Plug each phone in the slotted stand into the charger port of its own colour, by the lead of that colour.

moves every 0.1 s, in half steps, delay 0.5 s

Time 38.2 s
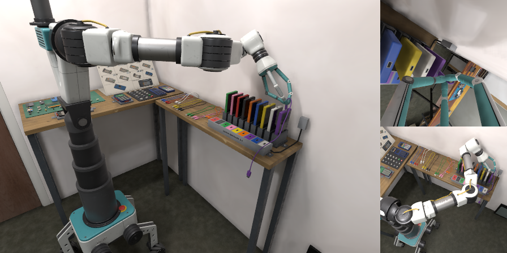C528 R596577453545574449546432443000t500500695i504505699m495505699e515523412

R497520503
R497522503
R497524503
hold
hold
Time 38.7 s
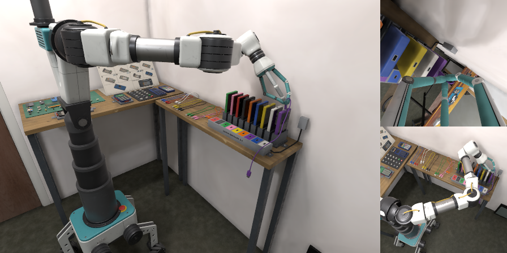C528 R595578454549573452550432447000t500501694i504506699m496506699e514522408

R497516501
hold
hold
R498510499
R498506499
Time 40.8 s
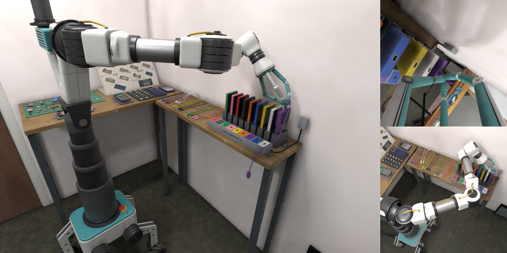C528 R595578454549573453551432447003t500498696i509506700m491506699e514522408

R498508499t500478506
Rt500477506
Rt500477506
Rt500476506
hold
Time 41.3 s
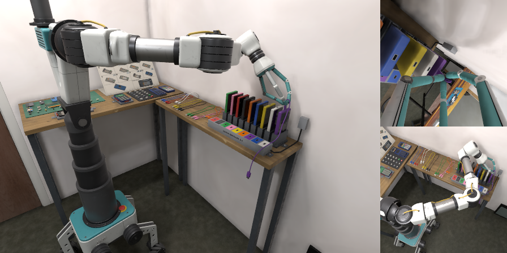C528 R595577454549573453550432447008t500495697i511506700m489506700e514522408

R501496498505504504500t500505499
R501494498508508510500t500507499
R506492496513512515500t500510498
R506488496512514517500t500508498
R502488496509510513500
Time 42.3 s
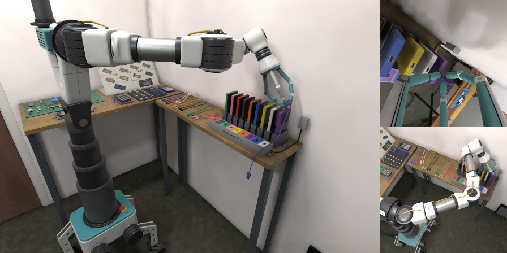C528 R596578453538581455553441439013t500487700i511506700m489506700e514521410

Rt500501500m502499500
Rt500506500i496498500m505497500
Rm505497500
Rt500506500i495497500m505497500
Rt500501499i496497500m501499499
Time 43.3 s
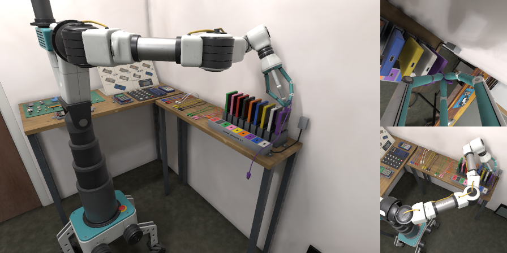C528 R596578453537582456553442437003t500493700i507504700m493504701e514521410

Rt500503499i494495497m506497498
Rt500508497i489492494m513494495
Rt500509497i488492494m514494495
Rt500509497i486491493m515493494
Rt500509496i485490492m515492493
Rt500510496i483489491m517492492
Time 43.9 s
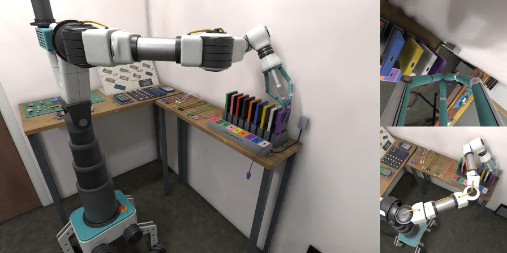C528 R596578453537582456552442437003t500491699i503503701m491504700e514521410

Rt500511496i482489491m518491492
Rt500511496i480488490m519490491
Rt500512495i479487489m520489490
Rt500513495i478486488m522488489
R496502500t500514495i476485488m523488489
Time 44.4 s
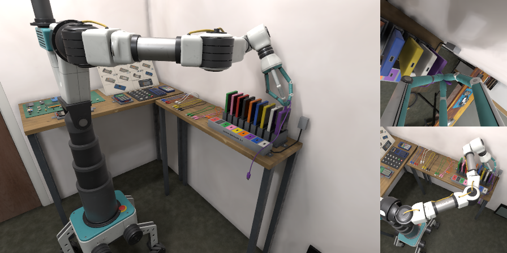C528 R596578453537582456552442437000t500495698i504503700m493503699e514521410

R495506502t500515494i475485487m524487488
R494510504t500516494i474484486m526486487
R492512503i473483485
R492516503
R493518501t500515494
hold
R496516500
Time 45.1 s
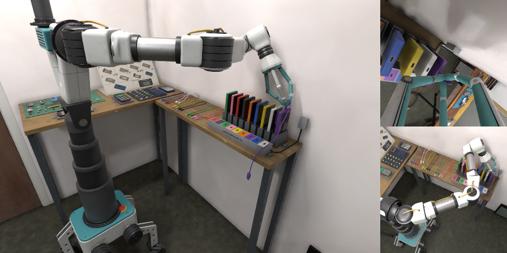C528 R596578454538582456552442437000t500496697i504504700m493504700e514521410

hold
hold
R496506498
R500498496
R501494494m526483486
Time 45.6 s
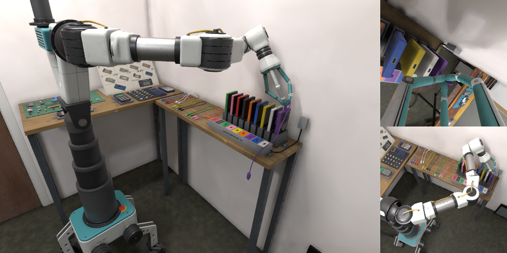C528 R595578454538581456552442437000t500499697i504506700m493506700e514522411

R501490492
hold
R497490497
hold
hold
hold
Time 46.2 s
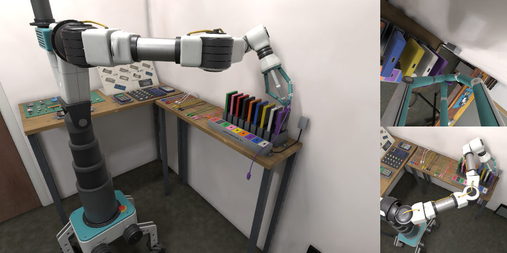C528 R596578453537582456552442438000t500497697i504505700m493505700e514521410

hold
hold
hold
hold
hold
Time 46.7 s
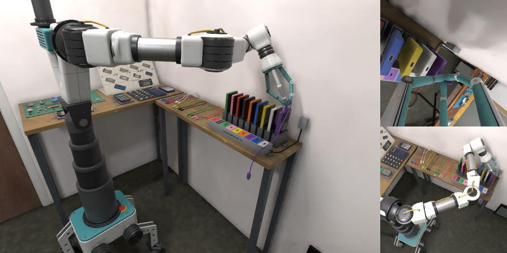C528 R596577453537582456553442437000t500497697i504504700m493504700e514521410

hold
hold
hold
Rt500511495i478486488m521487489
Rt500500499i493494494m508495495
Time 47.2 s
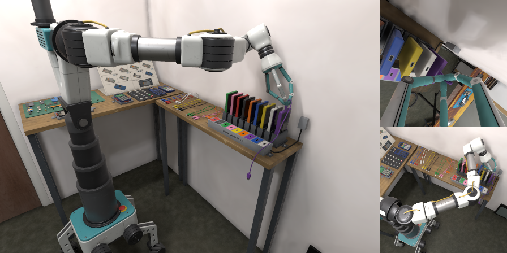C528 R596577453537582456553442437000t500497697i504504700m493504700e514521410

Rt500489502i507502499m496502499
Rt500487503i511505500m492505500
Rt500487503i511507501m491507501
Rt500495501i506504501m495504501
Rt500499500i501501500
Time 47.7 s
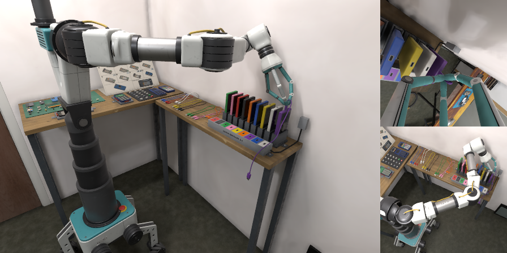C528 R596577453537582456553442437000t500496697i504503700m493503699e514521410

Rt500502500m501500500
hold
Rt500501500
hold
hold
R483470508t500496500i503502500m497502500e501482503
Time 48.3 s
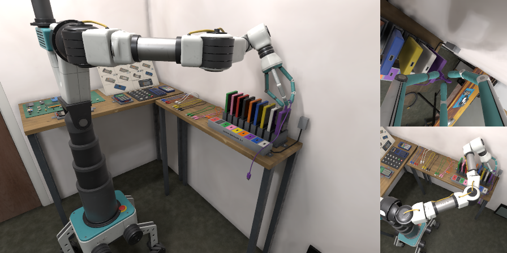C528 R596577453537582456553442437021t500483700i515509700m486509699e514521410

R467442514501498503500t500495500m496502500e498474495
R453424507505488509500
R443428494511476518500
R441442471520460529500
R439456455525448538500
R440466444527442543500
R441474442526438545500
R440486444523436541500
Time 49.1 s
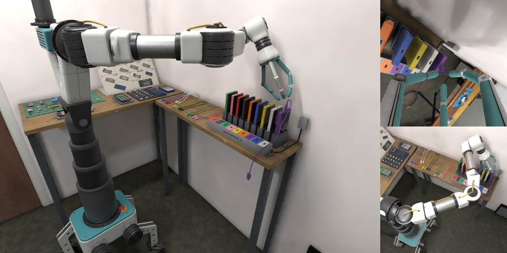C528 R590568455536584460558446439029t500479700i518511700m482511699e514516406

R438496443517432536500
R435512440509426528500
R434526437503422521500
R433538434501420516500
R433546434500420515500
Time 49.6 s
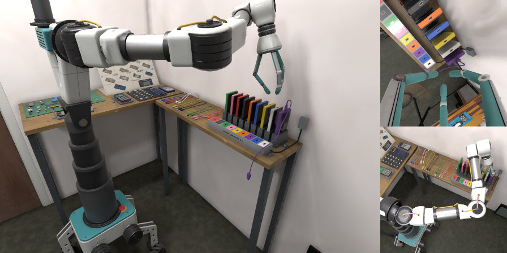C528 R577562446520597488590477464030t500478700i518511700m482511699e507515384

R437550436499420513500
R440556440497420512500
R444572444500422504500
R451590445502424495500
R461618449508430482500
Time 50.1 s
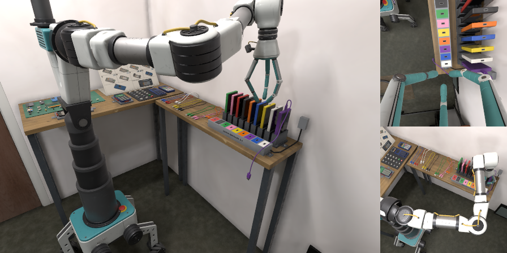C528 R563569433508600499598492517030t500478700i518511700m482511699e498517366

R473642457511438470500
R482658463515442463500e413502425
R485658469517446462500e421502438
R489638475516452465500
R491610481515462472500
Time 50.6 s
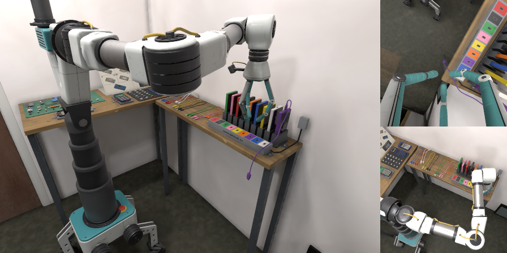C528 R553586422507600503575492566030t500479700i518511700m482511699e485519351

R492570488509476480500
R494534495
R496508500502496496500
hold
R497498501
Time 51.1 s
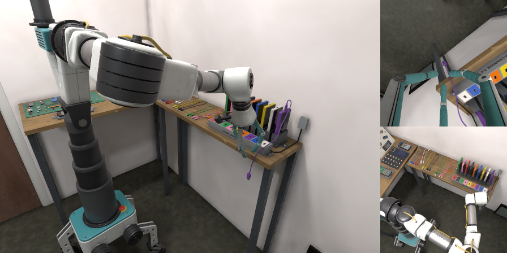C528 R552616416527594519542470586030t500478700i518511700m482511699e471519340

hold
R497502501496488494500
R498508504489466486500
R499514506481446478500
R501518507477434474500
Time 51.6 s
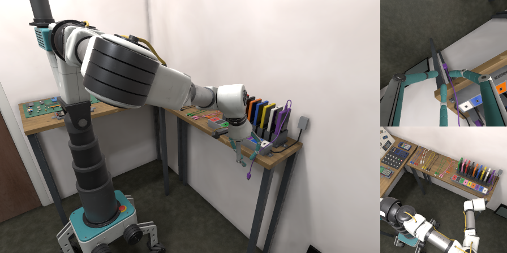C528 R552620416530593523536467587030t500478700i518511700m482511699e469518339

R501520507478430472500
R501520507476430471500
R501520507476430471500e505504502
R500520509476430471500e504508502
R503520508476430471500e506506505
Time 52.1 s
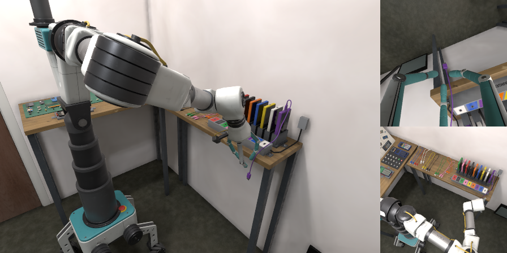C528 R552623416533592523510473596030t500478700i518511700m482511699e470518339

R501522507476430471500
R502522505476430471500
R502520505476430471500
R502520505478428472500
R502520505478430472500
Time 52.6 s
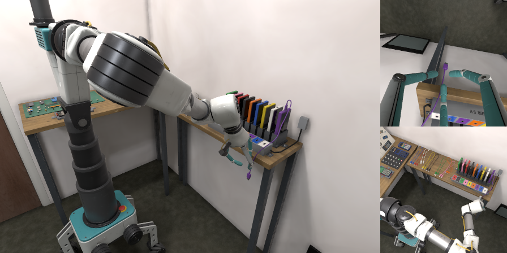C528 R554627418539588525457493590030t500478700i518511700m482511699e471518340

R502516505480442476500
R500510504487464485500
hold
hold
hold
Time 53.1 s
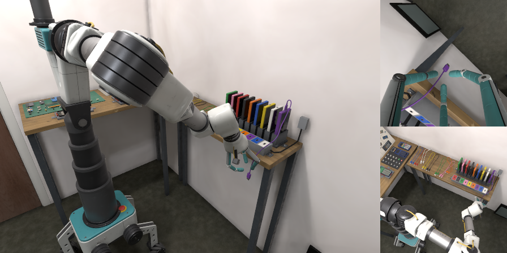C528 R555632420542585531420519557030t500478700i518511700m482511699e473518341

hold
R506512507501500498500
R514526513
R520538518
R520538518
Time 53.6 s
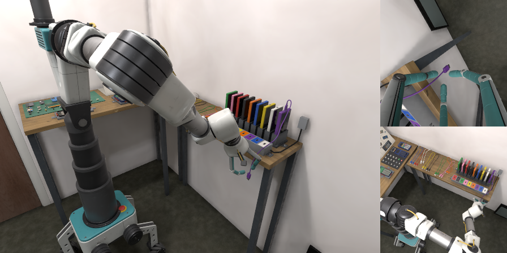C528 R555633420542584533413527542030t500478700i518511700m482511699e474518342

R517534516
R514528513
hold
R502508505
R499500502
hold
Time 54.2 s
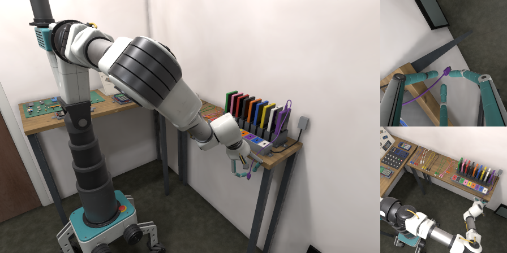C528 R559640423543584534414527542030t500478700i518511700m482511699e480522346

hold
hold
hold
hold
R498496499
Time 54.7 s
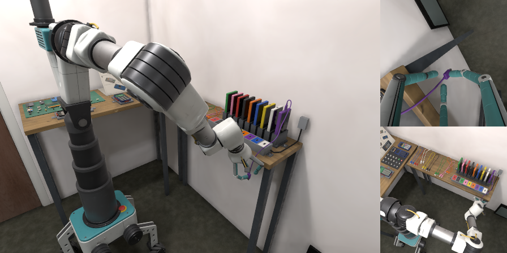C528 R561643424543584534414527542030t500478700i518511700m482511699e482523348

hold
hold
R497496501
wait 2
Rt500505500i495497500m504498500
hold
Rt500505500i495497500m504498500
Rt500505500i495497500m504497500
Rt500505500i495497500m504497500
Rt500505500i495497500m504497500
Rt500505500i495497500m504498500
Rt500505500i495497500m504498500
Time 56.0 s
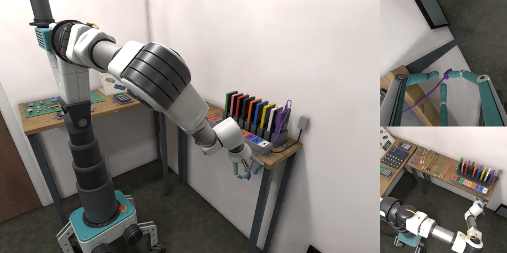C528 R561643424543584534414527542021t500483700i514508700m485509699e482523348

Rt500505500i495497500m504498500
Rt500505500i495497500m504498500
Rt500506500i498499500m505497500
Rt500507499i499499499
Rt500505499i496497499m502498499
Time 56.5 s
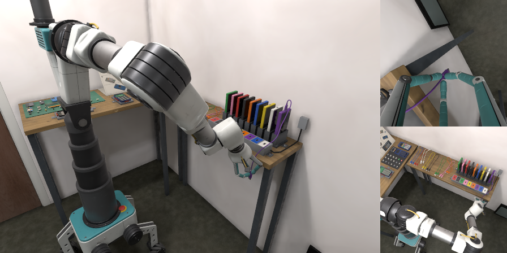C528 R561643424543584534414527542005t500491700i506504700m491505699e482523348

Rt500510495i487491494m512492494
Rt500510496
hold
Ri489491495
Rt500511496i487490494m512492495
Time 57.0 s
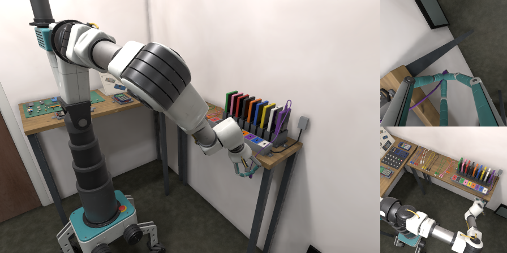C528 R561643424543584534414527542000t500495701i505504701m493505701e482523348

Rt500512495i486490493m513492494
Rt500513495i485490493m514491494
R496492498i485489493
R485470489499500502500t500512495i486490493m513492494
R473444481496502505500
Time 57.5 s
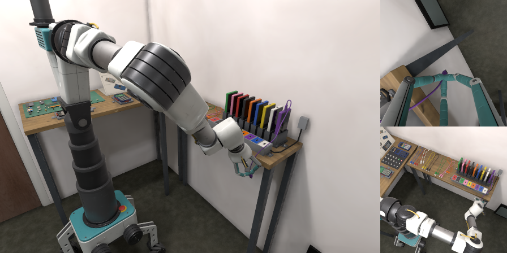C528 R561643424543584534414527542000t500495700i503503700m495504700e482523348

R461418484496506509500e455470464
R454400499497514516500e454468466
R452384529499524522500e464478473
R454374554501536527500
R460372574502542529500t500514495i483488492m516490493
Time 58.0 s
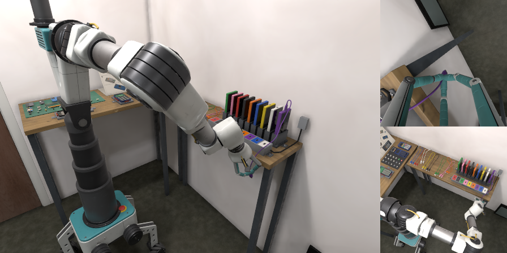C528 R560641423542584533413527542000t500495700i503503700m495504700e479521346

R469374583503546528500t500516493i481487490m518489491
R485388592496548518500t500518493i478485489m521487490
R499404594489550510500t500520492i476484487m523486489
R511420591485548504500t500522491i473482485m525485487
R516436582487542500500t500523490i472482484m526484486
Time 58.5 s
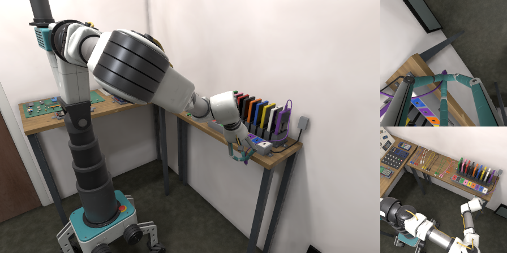C528 R551619427536589527418516555000t500495700i503504700m495504700e473517341

R511456553490528498500t500519492i476484487m523486489
Rt500513495i483488492m515491493
Rt500511496i486490493m512492495
R497496501
hold
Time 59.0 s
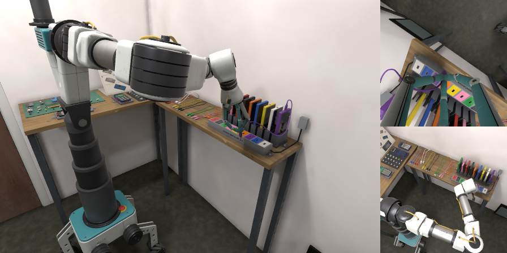C528 R550599444533594511440511579000t500496700i503504700m495503699e489522355

R497498501
Ri485489493m513492494
Rt500513496m514492494
R496498498t500513495i484489492
Ri484488492m515491493
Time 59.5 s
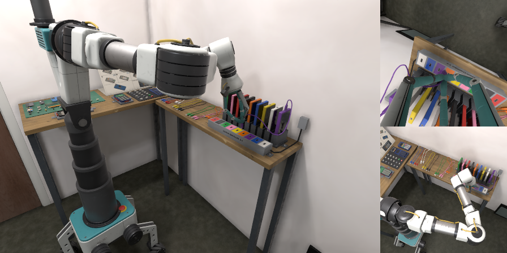C528 R552595449534594505448515584000t500496700i503504700m495503700e493523360

hold
R496498500t500513495
Ri483488492
Rt500514494i483488491m516490492
Ri482487491
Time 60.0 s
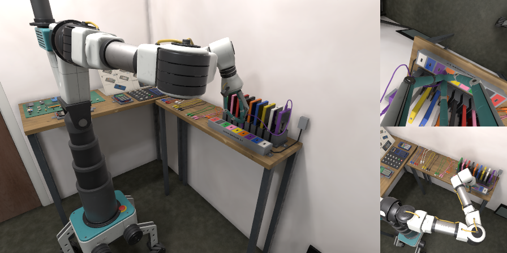C528 R552595449534594505448515584000t500496700i503504701m495504700e493523360

R502498501499514502500t500515494m517489492
R511500505501538503500i481487490m518489492
R519504506503562503500t500516494i480486490
R524504509503574503500m519489491e539506555
R525504507502578505500t500517493i479486489m519488491
R528502506502580505500
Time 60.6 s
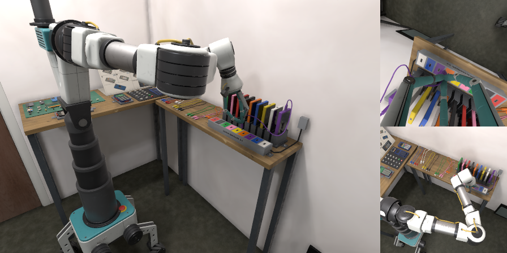C528 R552595448534594504449515585000t500496700i503504701m495503700e493523360

R528504506502580505500i478485488m520488490
R526506505503580503500t500518493
R525512507501568503500m521487490
R524522511499548502500t500518492i477484487m522487489
R517524510500526500500t500519492
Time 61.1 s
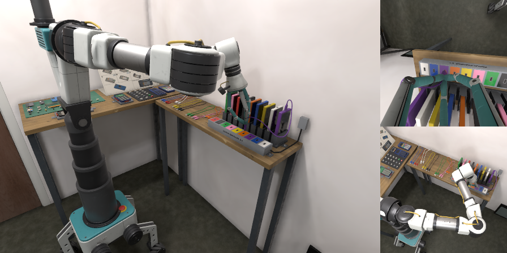C528 R557597449529595490495512599000t500496700i502504701m495503700e501524371

R510516507i476484487
Rm523486489
Rt500520491i475483486m523486488
Rm524486488
R497498501500500500500t500521491i474483486
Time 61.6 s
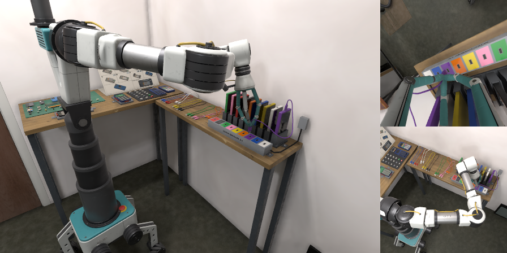C528 R562601450520596480537512592000t500496700i502504700m495503699e506527382

Ri474482485m525485487
Ri473482485
R497498501t500522490i472482484m526484486
R498506499501500503500
R498510499503500503500
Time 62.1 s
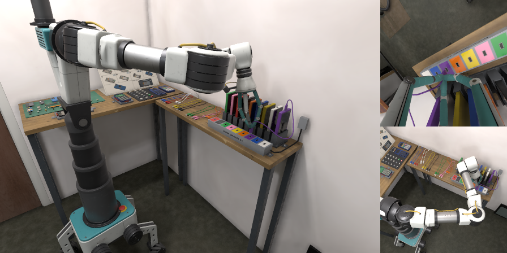C528 R563602450520596480539511592000t500496700i502504700m495503699e507527382

R498514499
R497512501
R497510501
R497506501
hold
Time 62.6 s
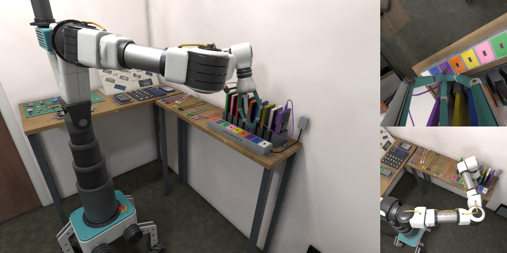C528 R563603450519596480539511592000t500496699i502504700m495503699e507528382

hold
R497506501
R496510500
R496514500
R496516498
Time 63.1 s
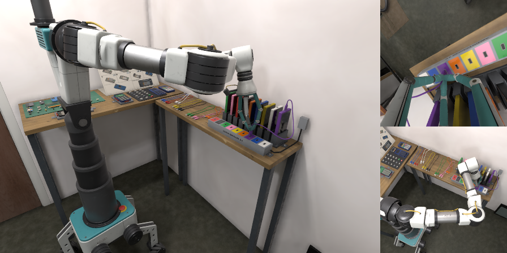C528 R563605450519596481539511592000t500497699i502504700m495503699e507528382

R496518498
R496520498
R496524498
R496526498
R497526497
hold
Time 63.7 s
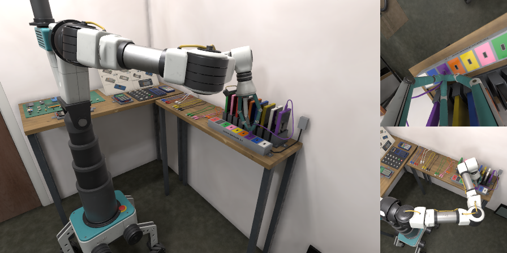C528 R562606450519596481539510592000t500497699i502504700m495503699e507529382

hold
hold
hold
hold
R499510497
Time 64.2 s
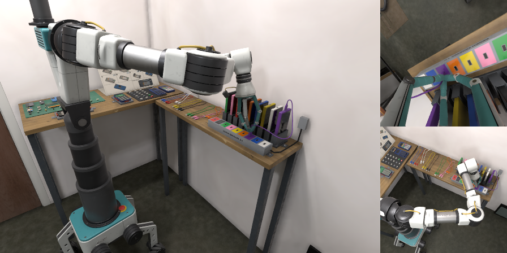C528 R562607450519596481539510592000t500497699i502504700m495503699e507529383

R499504497
R500498496
R500494496
hold
R496492498
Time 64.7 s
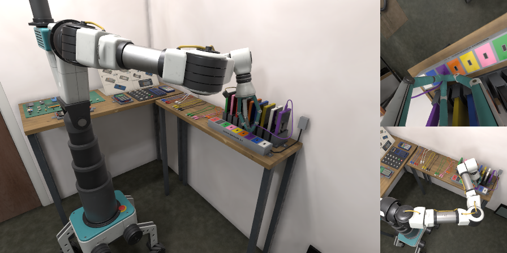C528 R562607450519596481539510592000t500497699i502504700m495503699e507529383

Rt500516494i480486489m519489491
Rt500511497i486489494m513493495
Rt500513495i484488492m515491493
Rt500515494i481486490m518490492
Rt500517493i478485488m521488490
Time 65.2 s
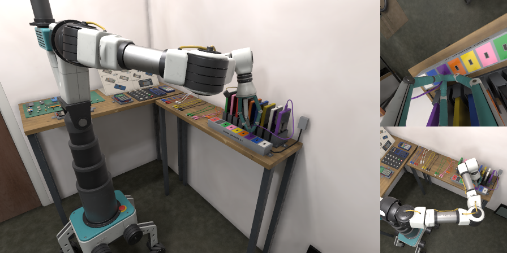C528 R563607450518596481538511592000t500497699i502504700m495503699e507529382

Rt500519491i476483486m523486488
Rt500521491i474482485m526485487
Rt500522490i473481484m527484486
Rt500516493i479485488m521488489
Rt500502497i495495495m506496496
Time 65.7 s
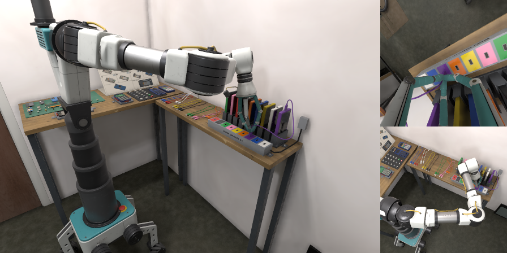C528 R563607450518596481538511592000t500496700i502504701m495503700e506529382

Rt500489500i509503499m493504500
Rt500487500i513505499m491506500
Rt500487501m491506500
Rt500495500m495503500
Rt500500501i501500500m499500500
Rt500502500
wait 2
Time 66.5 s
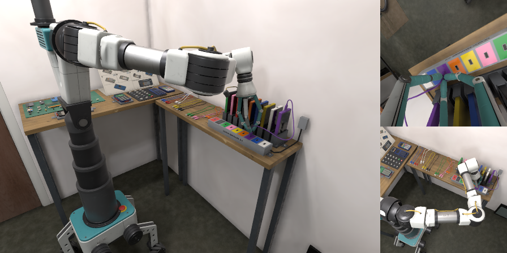C528 R563606450519596481538511592016t500485699i512507699m488507699e506529382

R490468507
R482436511502500501500e500478496
R466408513505500504500
R446402508509502509500
R410410499517506516500
R379422495524508524500
R361440516525510527500
